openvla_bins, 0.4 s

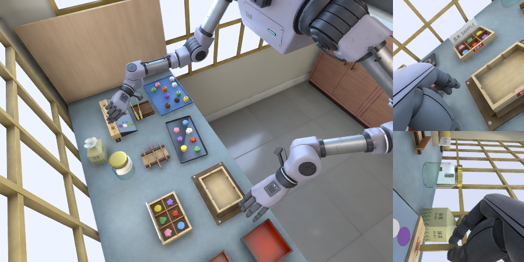R -391 -50 986, -73 67 15, 31 52 -80, 0, tips 15 35 125, 21 53 126, 5 45 63, -12 43 56, -28 41 50. L 207 231 751, 2 59 81, 88 -39 26, 96, tips 15 12 123, 26 -105 124, 5 -106 125, -16 -106 122, -40 -102 103. Base. Camera 1654, -2 -59 -81

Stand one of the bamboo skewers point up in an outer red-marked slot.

128 132 133 128 128 128 0 128 128 128 128 128 128 128 128 128 128 128 128 128 128 128 128 128 128 128 128 128 255 128 128 128 128 128 128 128 128 128 128 128 128 128 128 128 128 128 128
